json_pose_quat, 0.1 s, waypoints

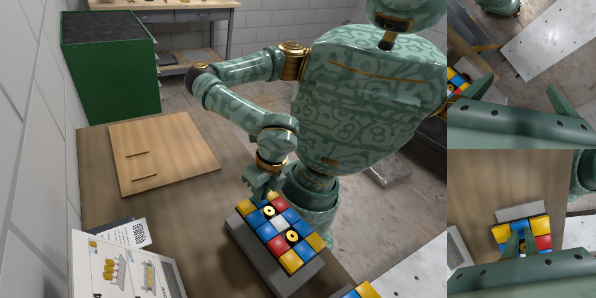R 484 -178 130, 0 0 -100, -84 54 0, 13. L 507 355 256, 0 0 -100, 0 100 0, 110. Base. Camera 882 -148 625, -70 -25 -67, -40 91 7
{"right": {"position": [0.484, -0.178, 0.130], "rotation": [0.002, 0.477, -0.879, -0.001], "gripper": 0.013}, "left": {"position": [0.507, 0.355, 0.256], "rotation": [0.001, 0.000, -1.000, -0.001], "gripper": 0.110}, "base": [0.000, 0.000, 0.000]}

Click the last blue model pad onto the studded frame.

{"right": {"position": [0.461, -0.182, 0.178], "rotation": [0.000, 0.477, -0.879, -0.001]}, "left": {"position": [0.506, 0.355, 0.257], "rotation": [0.000, 0.000, -1.000, 0.000]}, "base": [0.000, 0.000, -0.001]}
